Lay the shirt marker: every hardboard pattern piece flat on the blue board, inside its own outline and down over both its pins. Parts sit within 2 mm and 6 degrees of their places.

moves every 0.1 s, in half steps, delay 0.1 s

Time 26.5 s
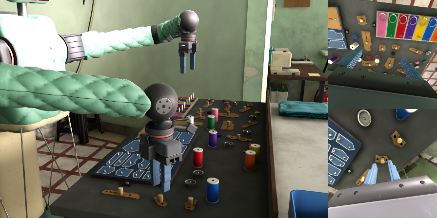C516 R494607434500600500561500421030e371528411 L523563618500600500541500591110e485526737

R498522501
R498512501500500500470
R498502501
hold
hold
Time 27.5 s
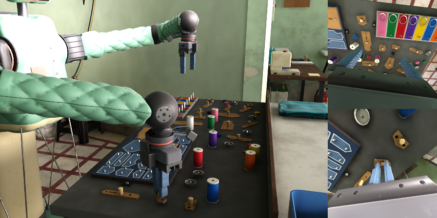C516 R494610434500600500561500421011e371530411 L523563618500600500541500591110e485526737

R498424520500512500500e513472506
R501430540500524500500e518468509
R501450567500540500500
R502478588500552500500
R502506596501556502500
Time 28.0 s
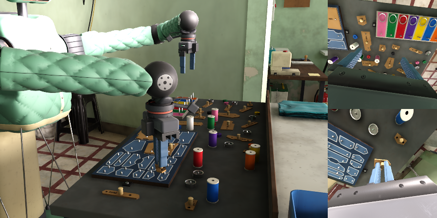C516 R494594447500600500537499407011e373522413 L523563618500600500541500591110e485526737

R503522592502554499500
R501534567502540499500e540508514
R499538542500526500500
R498532520500512500500
R497524509
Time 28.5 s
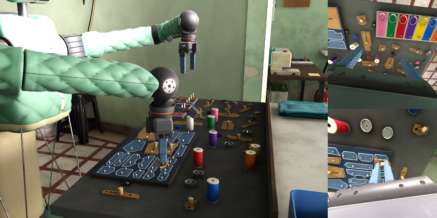C516 R495602463500600500507500400011e379523415 L523563618500600500541500591110e485526737

hold
hold
hold
hold
R499498498
R499498496
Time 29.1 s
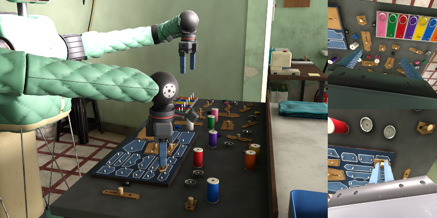C516 R495604463500600500506500400011e380524415 L523563618500600500541500591110e485526737

hold
hold
hold
R496504499
R496512499
R497518499
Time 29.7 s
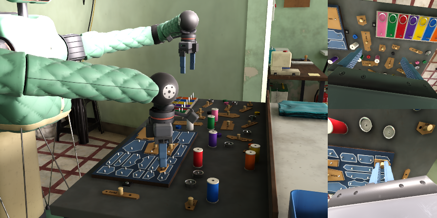C516 R495605463500600500506500400011e380524415 L523563618500600500541500591110e485526737

R498520501
R498520501
R498518501
R497512499
R497506499500500500510
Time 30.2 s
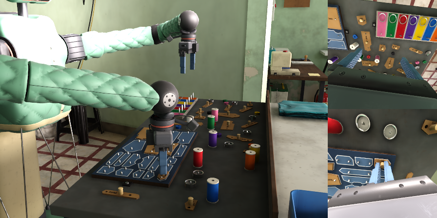C516 R495611463500600500506500400011e381527415 L523563618500600500541500591110e485526737

R497502499
hold
hold
R497494499
R496482499
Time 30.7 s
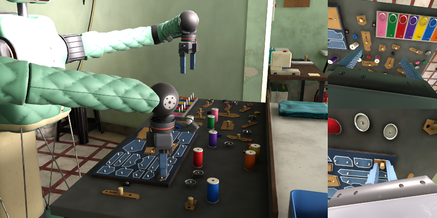C516 R495612463500600500506500400021e381528415 L523563618500600500541500591110e485526737

R497468499500502500509
R504448488
R513438470500502500500e508478506
R527444442500506500500
R539460422500510500500
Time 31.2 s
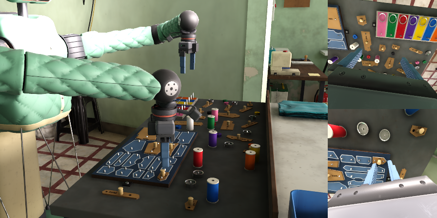C516 R497601458500600500505500400030e380524415 L523563618500600500541500591110e485526737

R548480404500512500500
R550496397500510500500
R545508407499510498500
R536512429499508498500e537510515
R522514453e530508513
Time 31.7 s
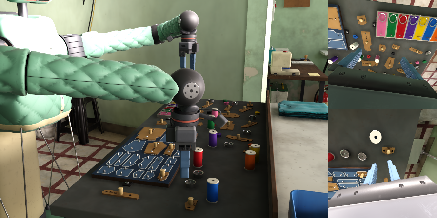C516 R510598435500600500495500400030e384524417 L523563618500600500541500591110e485526737

R509510476499502498500e524514509
R500506494
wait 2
R498498501
hold
R498498501
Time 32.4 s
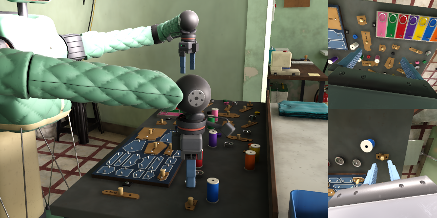C516 R512601430500600500493500400030e386525417 L523563618500600500541500591110e485526737

hold
R498498501
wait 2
R498508501
R498520501
R498534501
R498540501
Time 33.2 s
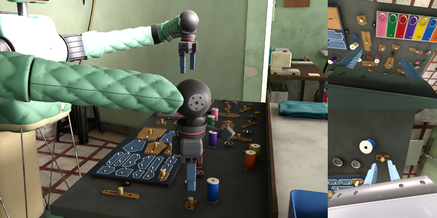C516 R512605430500600500493500400030e387527418 L523563618500600500541500591110e485526737

R496542501
R496536499
R497522499
R497510499500500500470
R498502501
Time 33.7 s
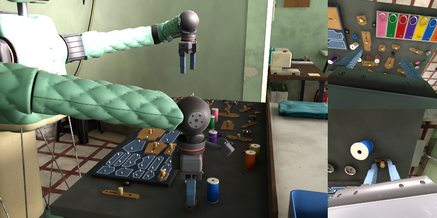C516 R512613430500600500493500400030e388531418 L523563618500600500541500591110e485526737

hold
hold
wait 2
R497496499
R497484499
R498468501
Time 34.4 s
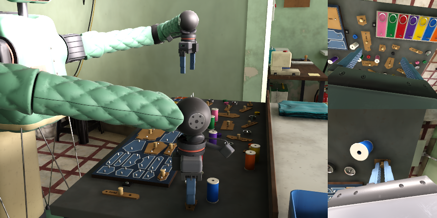C516 R512613430500600500493500400011e388531418 L523563618500600500541500591110e485526737

R496448501
R493434504e508474506
R482424516
R467428534
R446450554500498500500
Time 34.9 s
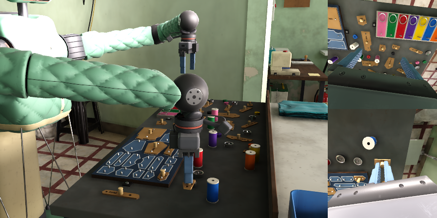C516 R510599433500600500494500400011e385525417 L523563618500600500541500591110e485526737

R430468570
R416488585501496502500
R412500590501496502500e466500488
R411516593501496502500e469504489
R418528588e476508491
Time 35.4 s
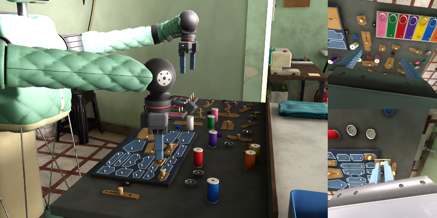C516 R491594453500600499496499400011e373521413 L523563618500600500541500591110e485526737

R433540571503498501500e487518494
R448540553502498499500e495516497
R466534532e502514499
R484520516e509512501
R494508506e513512502
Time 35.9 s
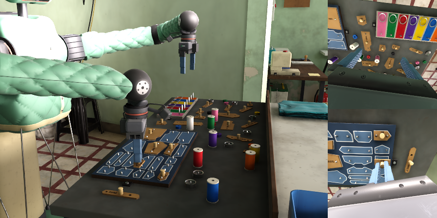C516 R477603468500600500498500400011e366523411 L523563618500600500541500591110e485527737

Re511508503
R497498499500498500500
hold
hold
R500504500
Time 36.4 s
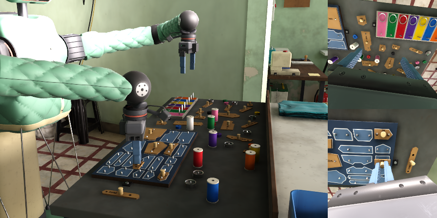C516 R477604468500600500499500400011e366524410 L523563618500600500541500591110e485526737

R500512500
R498518501
R498520501
R498518501
R497514499
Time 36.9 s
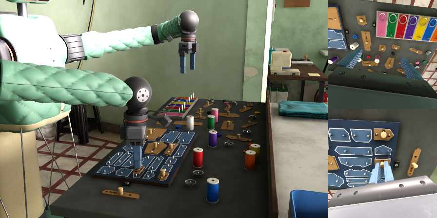C516 R477609468500600500499500400011e367526410 L523563618500600500541500591110e485526737

R497510499
R498506501500500500510
R498502501
hold
hold
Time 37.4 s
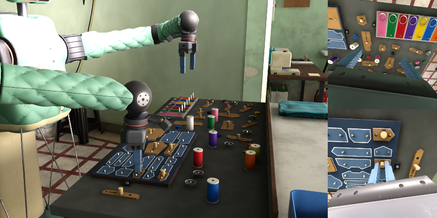C516 R477611468500600500499500400021e368527410 L523563618500600500541500591110e485526737

R497494499
R497482499
R497468497500498500509
R492450488500488500500
R487440475500474500500e482478497
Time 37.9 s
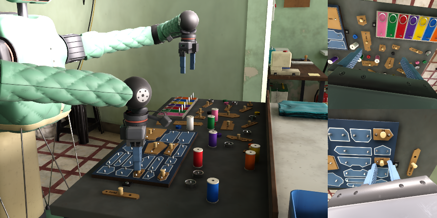C516 R477607467500600500500500400030e367526410 L523563618500600500541500591110e485526737

R480446454500456500500
R475462437500442500500
R469480426500430500500
R469494426500428500500
R472506435500436500500e468510494
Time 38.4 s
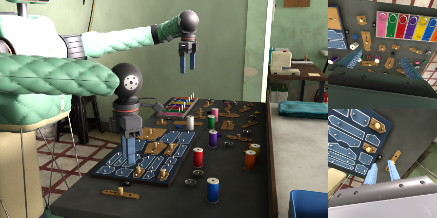C516 R471597453500600500547500412030e355524408 L523563618500600500541500591110e485526737

R479514450500452500500
R485516469500468500500
R491514486500484500500
hold
hold
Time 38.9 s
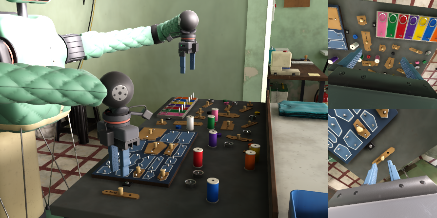C516 R467601443500600500573500432030e347526406 L523563618500600500541500591110e485526737

hold
hold
R500508500
R500520500
R498534501
R498542501
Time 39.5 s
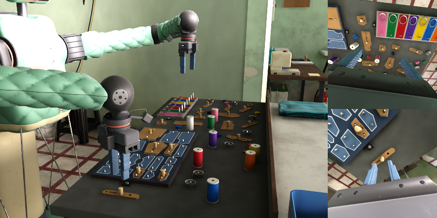C516 R467604443500600500573500432030e348527406 L523563618500600500541500591110e485526737

R499542503
R498536501
R498522501e518502503
R498512501500500500470e518500503
hold
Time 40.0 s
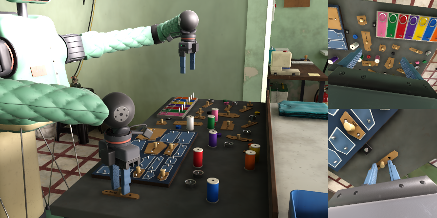C516 R468613443500600500573500431030e349530406 L523563618500600500541500591110e485526737

hold
R498498501
R498496501
R498486501
R498470501
R499450503
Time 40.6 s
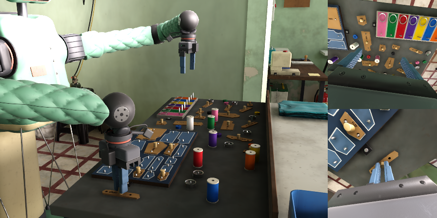C516 R468612443500600500573500432011e349529406 L523563618500600500541500591110e485526737

R497434505500496500500
R494426515500488500500
R490430528500476500500
R488448546500460500500e514480504
R485466564500446500500e523482505
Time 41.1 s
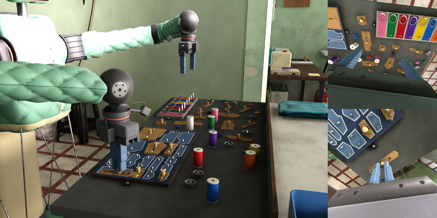C516 R467597446500600500579500438011e347526406 L523563618500600500541500591110e485526737

R482482580500434500500e527494504
R480492587500428500500e531498504
R478498587500426500500e534496506
R479498589502424499500e538500506
R479500589503422501500e542500507
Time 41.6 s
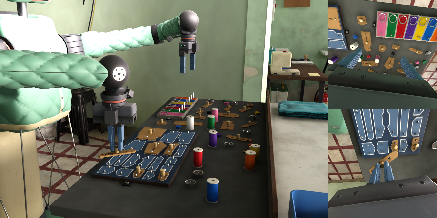C516 R462593466500600499600500493011e351523407 L523563618500600500541500591110e485526737

R479506589501424502500e547498508
R480518585500428500500e549508509
R482528578500434500500e549512509
R483536564500446500500e547512510
R486536547502460499500
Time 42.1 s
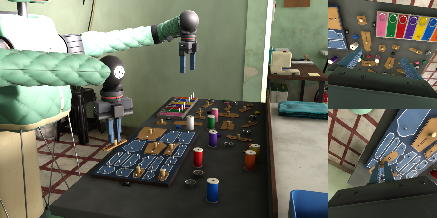C516 R458597489500600500582500557011e362523409 L523563618500600500541500591110e485526737

R492528526502476499500
R494520513500488500500
R497508503500496500500
R498502501
hold
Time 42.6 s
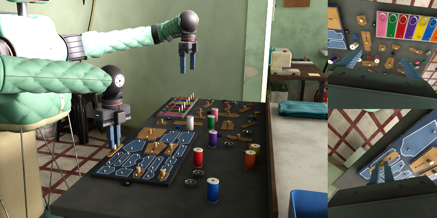C516 R456604496500600500568500573011e367526410 L523563618500600500541500591110e485526737

hold
R497504499 L501512504500500500460
R496510499 L508530512500502500460
R496518499 L525558532500504500460
R498518501 L544578551500504500460
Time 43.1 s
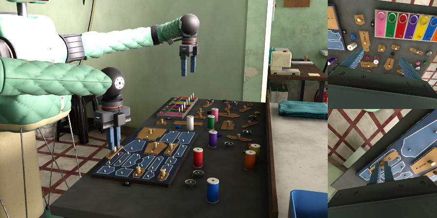C516 R456607496500600500568500573011e367527410 L526570621500600500542500591080e483529739

R498518501 L556596566500506500460
R498516501 L561602570499506498468e477530527
R497510499 L548598556499506498500e485524518
R497506499500500500510 L532586538e496524506
L514562516e503518497
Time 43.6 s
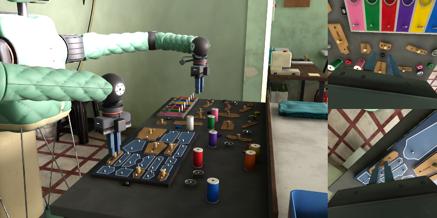C516 R456611496500600500568500573015e367529410 L539596636499600500546501589030e477537746

R497498499 L504536507
R497486499 L498512501
R499470496 L497500499
R501444483500502500500
R505422465500502500540e475466496
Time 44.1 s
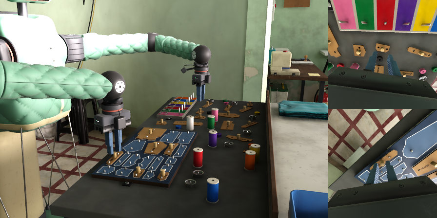C516 R456605495500600500568500573021e366527410 L540601637500600500546500589030e477538747

R511402437500502500540
R517388412500504500540
R520382390500504500540
R522382377500504500540e452472495
R523392372500506500540e464470499
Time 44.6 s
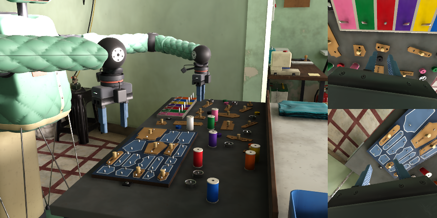C516 R461577471500600500570500571082e351518408 L540601637500600500546500589030e477538747

R524400370500506500527
R524422370500506500500
R524444370 L498496501500502500500
R524472370497504499500e504498501
R523492372497506499500e511502501
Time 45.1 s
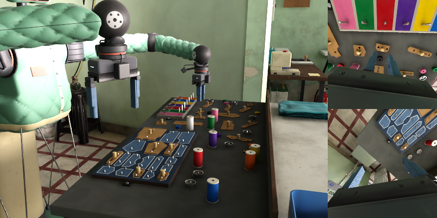C516 R467559440500600501573499568109e345515408 L540601637500600500547500588030e477538747

R525498372497506499500e515502501
R525502372498504501500
R525500378498504501500
R522500387497506499500
R517500410
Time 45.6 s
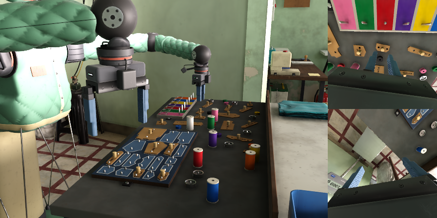C516 R474559407500600501576499564109e347516408 L540601637500600500547500588030e477538747

R513500432
R510500459498502501500e534496506
R503500482 L498498501
R499498496
hold
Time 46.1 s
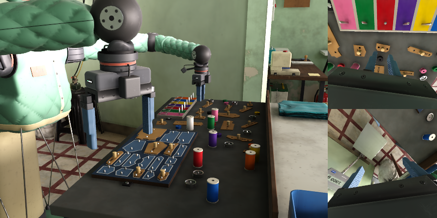C516 R477559394500600500578500563109e351516408 L540601637500600500547500588030e477538747

R498498501
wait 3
L498496501
L496494501
hold
hold
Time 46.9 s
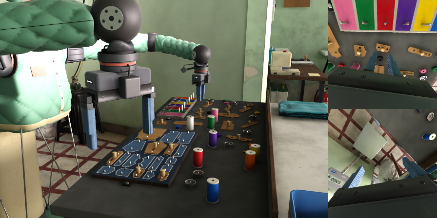C516 R477559394500600500578500563109e351516408 L540601637500600500547500588030e476538747

hold
L499508503
L499520503
L501534502
L500544500
L498544501
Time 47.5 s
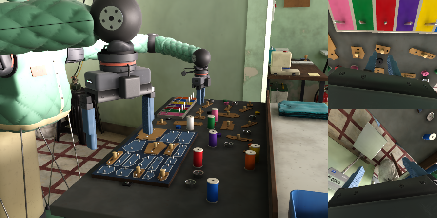C516 R477559394500600500578500563109e351516408 L540608637500600500547500588030e477540747

L498536501
L498522501
L498510501500500500470
hold
L498500501
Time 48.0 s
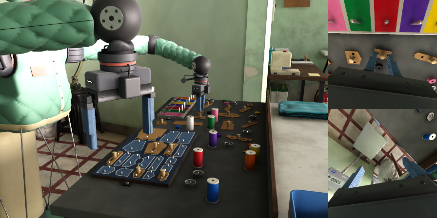C516 R477559394500600500578500563109e351516408 L540614637500600500547500588024e477542746

hold
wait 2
L498496501
L498484501
L498468501
L497448499e508484493
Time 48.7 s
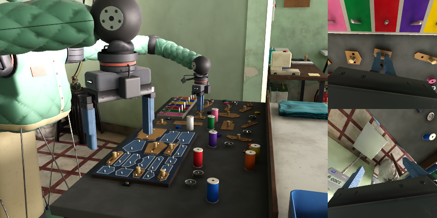C516 R477559394500600500578500563109e351516408 L540613637500600500547500588011e477542746

L496430495e511478490
L492424477500498500500
L487430456
L479450425502498499500
L473472401500496500500
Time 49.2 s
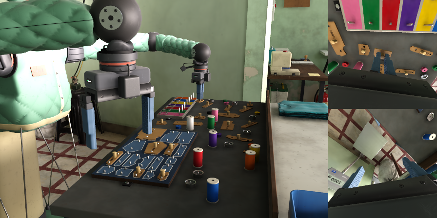C516 R476559394500600500578500563109e351515408 L538595630500600500546500589011e482537741

L468488386500496500500e568492414
L465494375500496500500e574492399
L465496375500494500500e570498399
L464496373498494501500e567502391
L464498373497496499500e563500384
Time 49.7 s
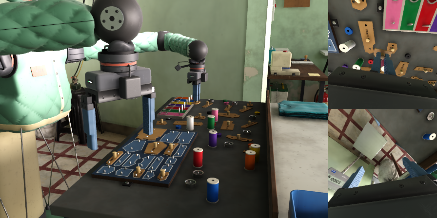C516 R477559393500600500578500563109e351515408 L531593602500600501543499590011e495535724

L467498374499496498500e558498382
L467498374500494500500e554504377
L465494370e550504370
L465498375498496501500e540500373
L464502379497494499500
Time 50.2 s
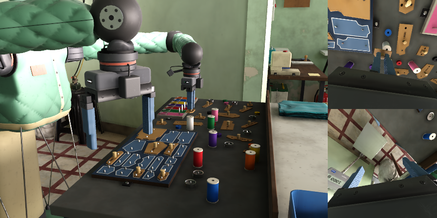C516 R477559393500600500578500563109e350516408 L521593564500600501538499592011e511533687

L467496376
L466494372500496500500
L465498375500494500500e515506362
L465498377e507500363
L464498373497496499500e501506363
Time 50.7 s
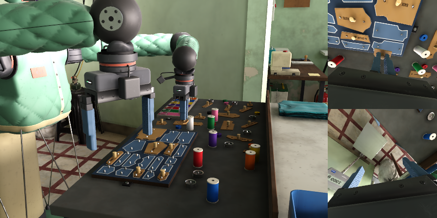C516 R477559393500600500578500563109e350516408 L513594534500600501534499594011e516534660

L464506373497496499500e493512359
L467514380497494499500
L469528388
L475534407498496501500
L482536432e483526417
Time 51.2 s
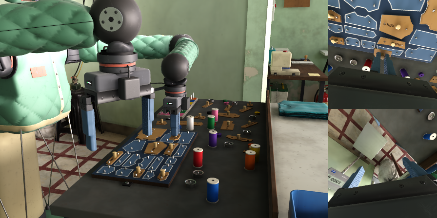C516 R477559393500600500578500563109e351516408 L504598498500600501530499595011e513537622

Re520502502 L490530463e487522447
L492520484
L497510499
hold
hold
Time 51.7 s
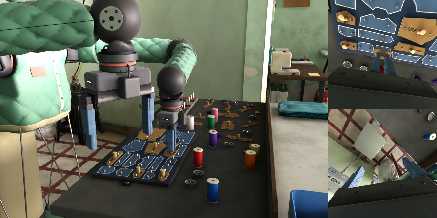C516 R477559393500600500578500563109e350515408 L502605490500600500529500596011e512539617

hold
hold
hold
L499496504
hold
hold
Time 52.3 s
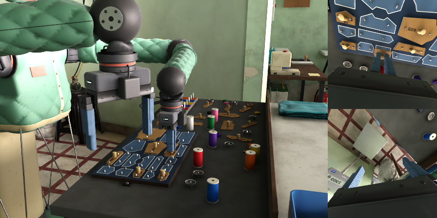C516 R476559393500600500578500563109e350515408 L502605490500600500529500596011e512539617

hold
L499502503
L499510504
L499516504500498500500
L501518502
L499516503
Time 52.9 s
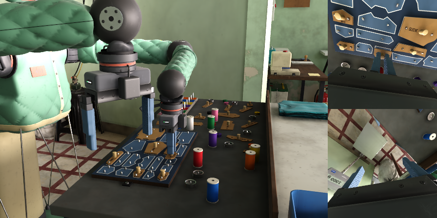C516 R477559393500600500578500563109e350515408 L502608490500600500528500596011e512541617

L499514503
L499510503
L499506503500500500510
hold
hold
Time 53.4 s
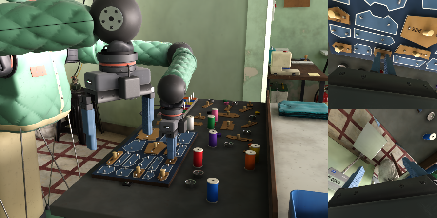C516 R476559393500600500578500563109e350515408 L502611491500600500528500596019e512543617

hold
hold
L499484503
L501470502499500498509
L508454506499496498500
L520444510500490500500e501476496
